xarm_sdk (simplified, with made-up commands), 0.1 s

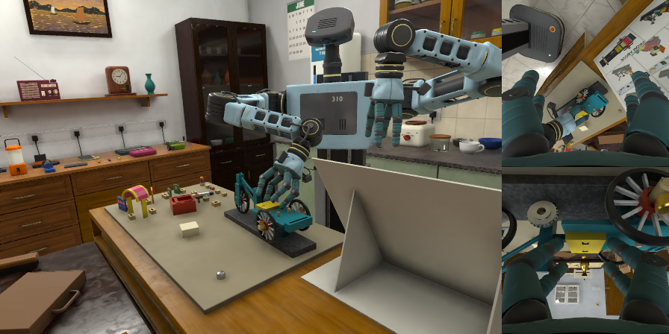R 473 -59 116, 60 -33 -73, 47 88 -1, 53, tips 19 -34 131, 19 35 131, -19 33 131, -19 -33 131. L 415 209 280, 3 -8 -100, 95 30 0, 112, tips 19 66 131, 19 -66 131, -19 -66 131, -19 66 131. Base. Camera 1230 299 404, -85 -47 -23, -47 88 -6
right.set_servo_cartesian([473.3, -59.4, 116.4, -179.3, 43.3, 152.3])
right.set_gripper_position(404)
right.move_thumb(18.7, -34.3, 131.2)
right.move_index(18.6, 35.0, 131.0)
right.move_middle(-18.6, 33.2, 131.0)
right.move_ring(-18.6, -32.6, 130.8)
left.set_servo_cartesian([415.1, 209.1, 280.3, 180.0, 5.0, 107.5])
left.set_gripper_position(850)
left.move_thumb(18.6, 65.9, 130.9)
left.move_index(18.6, -65.8, 131.3)
left.move_middle(-18.6, -66.1, 130.9)
left.move_ring(-18.6, 66.3, 131.3)
base.move(0.0, 0.0, 0.0)

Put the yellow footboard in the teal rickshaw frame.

right.set_servo_cartesian([464.1, -53.0, 141.3, -179.6, 42.8, 152.0])
right.set_gripper_position(320)
right.move_thumb(18.7, -25.8, 131.2)
right.move_index(18.6, 27.1, 131.0)
right.move_middle(-18.6, 24.7, 131.0)
right.move_ring(-18.6, -26.1, 131.3)
left.set_servo_cartesian([415.0, 208.6, 280.4, 179.9, 4.9, 107.5])
left.move_thumb(18.6, 66.0, 130.8)
left.move_index(18.6, -65.9, 131.2)
left.move_middle(-18.6, -66.2, 130.7)
left.move_ring(-18.6, 66.4, 131.3)
base.move(0.0, -0.1, 0.0)
